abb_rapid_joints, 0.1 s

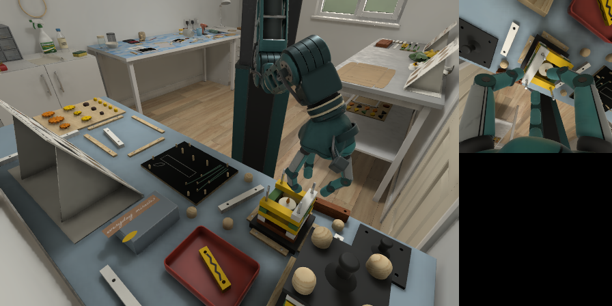R joints -15 22 96 28 -90 137, 502 168 166, 0 -2 -100, -42 -91 2, 45, tips 0 -31 152, 26 15 152, -27 16 152. Torso joints 798. Base. Camera 900 75 501, -80 -16 -58, -23 97 3
MoveAbsJ [-15.4,21.8,95.7,28.4,-89.6,137.2], vmax, fine, tool0;
g_MoveTo 45.2;
Set_thumb [0.0,-30.8,152.4];
Set_index [26.2,15.1,152.3];
Set_middle [-27.4,15.8,152.3];
Set_torso [797.6];
Set_base [0.0,0.0,0.0];

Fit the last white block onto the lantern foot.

MoveAbsJ [-17.3,26.6,88.0,27.8,-86.1,138.0], vmax, fine, tool0;
g_MoveTo 45.0;
Set_thumb [0.0,-31.0,151.9];
Set_index [26.3,15.7,152.4];
Set_middle [-27.5,15.7,152.2];
Set_base [0.2,0.0,0.0];
